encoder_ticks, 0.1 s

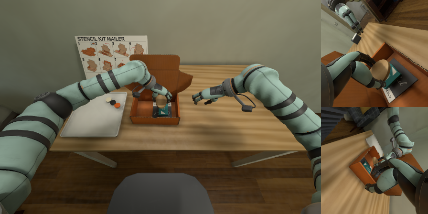R joints 37 59 -18 120 110 -84 -17, 452 -181 945, 26 6 -96, 7 99 8, 30, tips 13 18 104, 18 61 105, 3 61 105. L joints 72 36 -59 87 110 -72 -15, 506 -5 887, 4 0 -100, 3 100 0, 52, tips 12 -8 105, 18 -71 106, 4 -72 105. Torso joints 223. Base. Head 0 46. Camera 151 -2 1336, 58 0 -82, 0 -100 0
2473,2717,1839,3409,3305,1097,1854,30,13,18,104,18,61,105,3,61,105,2868,2458,1380,3040,3295,1226,1872,52,12,-8,105,18,-71,106,4,-72,105,223,0,0,2048,2047,2571

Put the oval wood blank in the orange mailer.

2473,2717,1838,3409,3304,1098,1854,31,13,18,104,18,61,105,4,60,105,2824,2404,1368,2972,3239,1268,1809,37,12,-26,103,17,-58,105,3,-66,105,223,0,0,2048,2047,2571
